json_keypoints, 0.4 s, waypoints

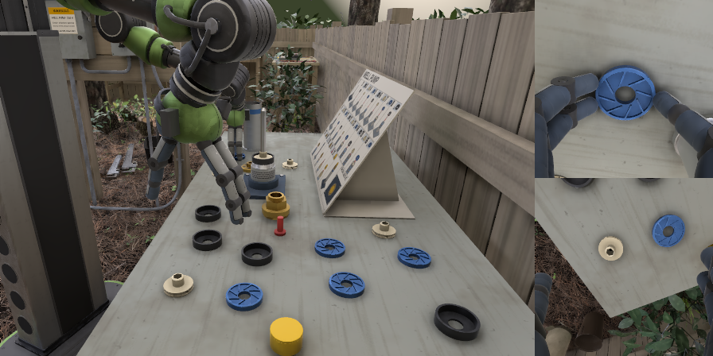R 599 -221 145, 0 0 -100, 100 0 0, 126, tips 0 -75 146, 12 74 147, -12 74 147. L 350 340 17, 1 0 -100, -44 90 0, 48, tips 0 35 145, 12 -30 146, -12 -30 147. Base. Camera 887 -604 365, -39 84 -37, 91 42 1
{"right": {"points": [599.8, -220.9, 265.3, 526.4, -220.9, 145.4, 672.5, -220.9, 145.1], "thumb": [0.0, -74.8, 145.6], "index": [11.5, 73.6, 146.7], "middle": [-11.5, 73.6, 146.7]}, "left": {"points": [349.1, 340.5, 136.6, 334.9, 370.8, 16.5, 364.9, 309.6, 16.8], "thumb": [0.0, 34.9, 145.5], "index": [11.5, -30.3, 146.5], "middle": [-11.5, -30.5, 146.6]}, "base": [0.0, 0.0, 0.000]}

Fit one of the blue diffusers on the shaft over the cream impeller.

{"right": {"points": [600.1, -220.9, 265.0, 526.9, -220.9, 145.1, 673.0, -220.9, 144.9]}, "left": {"points": [349.5, 339.1, 136.9, 339.1, 361.7, 16.9, 360.6, 316.7, 16.9], "thumb": [0.0, 25.2, 144.0], "index": [11.5, -22.6, 145.3], "middle": [-11.5, -22.6, 145.5]}}
